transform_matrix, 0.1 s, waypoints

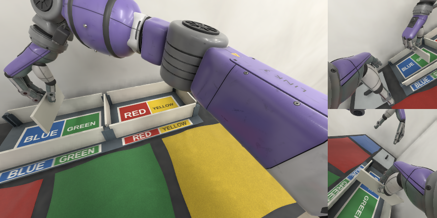R 577 175 134, -1 7 -100, -7 100 7, 1, tips 15 39 125, 22 55 125, 4 54 125, -12 53 121. L 470 361 227, 0 0 -100, -100 0 0, 96, tips 15 12 123, 21 -106 124, 4 -106 125, -12 -107 122. Base. Head -20 41. Camera 212 -28 336, 71 -26 -66, -34 -94 0
right matrix: -0.998 -0.067 -0.007 0.577 -0.067 0.995 0.069 0.175 0.002 0.070 -0.998 0.134; gripper: 0.001; thumb: 0.015 0.039 0.125; index: 0.022 0.055 0.125; middle: 0.004 0.054 0.125; ring: -0.012 0.053 0.121
left matrix: 0.000 -1.000 -0.001 0.470 -1.000 0.000 0.000 0.361 0.000 0.001 -1.000 0.227; gripper: 0.096; thumb: 0.015 0.012 0.123; index: 0.021 -0.106 0.124; middle: 0.004 -0.106 0.125; ring: -0.012 -0.107 0.122
base: 0.000 0.000 0.000
head: -0.350 0.721

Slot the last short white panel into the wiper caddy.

right matrix: -0.998 -0.067 -0.006 0.576 -0.067 0.995 0.070 0.174 0.002 0.070 -0.998 0.135; gripper: 0.000; thumb: 0.015 0.060 0.116; index: 0.020 0.042 0.119; middle: 0.005 0.049 0.122; ring: -0.012 0.051 0.120
left matrix: -0.001 -1.000 0.000 0.470 -1.000 0.001 0.000 0.360 0.000 0.000 -1.000 0.228
base: 0.000 0.033 0.000
